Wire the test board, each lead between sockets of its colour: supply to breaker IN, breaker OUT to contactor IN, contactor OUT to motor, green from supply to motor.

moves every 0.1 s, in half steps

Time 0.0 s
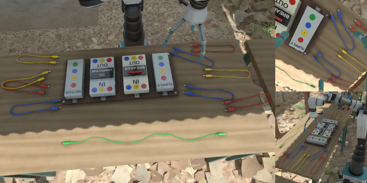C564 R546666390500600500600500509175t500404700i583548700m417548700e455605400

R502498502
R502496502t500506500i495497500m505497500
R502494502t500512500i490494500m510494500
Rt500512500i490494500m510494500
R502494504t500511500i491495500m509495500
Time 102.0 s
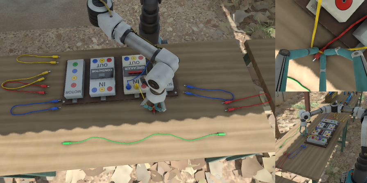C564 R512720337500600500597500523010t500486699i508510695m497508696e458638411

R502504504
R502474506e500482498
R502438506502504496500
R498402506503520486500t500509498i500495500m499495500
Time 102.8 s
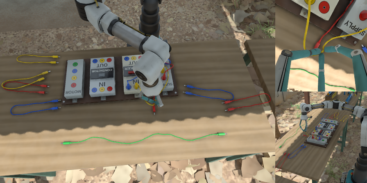C564 R512701338518598503598482499007t500493698i514508699m495505696e446630413

R480416522532576444500t500509497i486493495m508494497
R476428534538574443500t500510497i485493495m510492496
R471440542544572443500t500512496i483493494m511491495
R468454553550568442500i483495494m513490494
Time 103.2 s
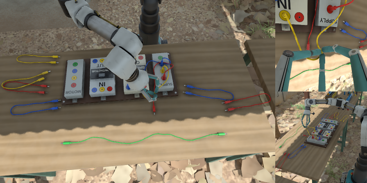C564 R511689342548587505580458457003t500496698i511502697m496506697e429631418

R464466561554564444500t500511496m513489494e380542559
R463480569560560445500t500511496m513488494e385548567
R461494573564556445500e389552574
R462510577568550447500t500511496i484495495
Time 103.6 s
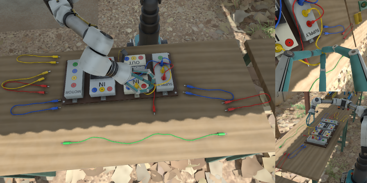C564 R507684352574567507547457423002t500496697i511502697m497507697e410637428

R463532573570544447500
R472560558565536453500
R481580538555526462500t500512496
R491584521536516475500
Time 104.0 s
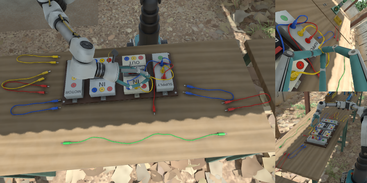C564 R503689361590543508519479404002t500496698i510502697m498507697e399648438

R499572510i484495494m512487493
R500546506
hold
R502508502
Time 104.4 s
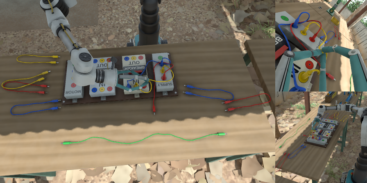C564 R503698362593536509515486402002t500497698i511502697m498507697e400654439

R502502502500500500500
hold
hold
hold
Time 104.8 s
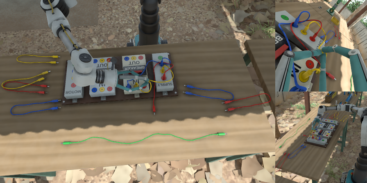C564 R503699362593536509515486402002t500497698i510502697m498507697e400654439

R520488497483492513500
R537478491464484525500
R555472488447472540500
R561474485437466549500
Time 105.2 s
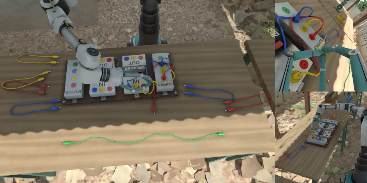C564 R507697361586549509526472408002t500497698i510502697m498507697e402651436

R561478485434458553500
R559482486434452555500e564436445
R557488488436446557500e574436442
R557492490440442559500e586436442
